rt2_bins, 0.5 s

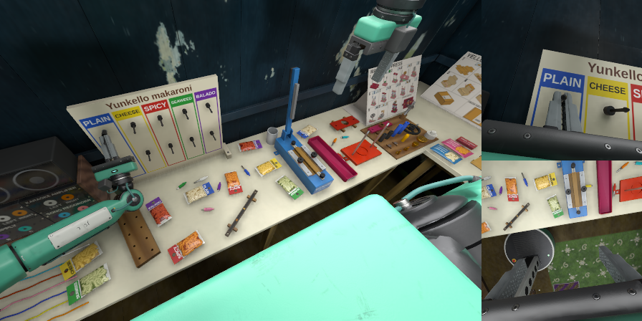R 395 -442 520, 0 0 -100, 1 -100 0, 110. L 719 169 299, 79 0 61, 0 -100 1, 3. Base. Camera 136 -22 746, 57 -28 -78, -43 -90 1

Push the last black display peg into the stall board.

0 128 128 128 128 128 128 0 142 129 129 128 128 128 254 128 128 128
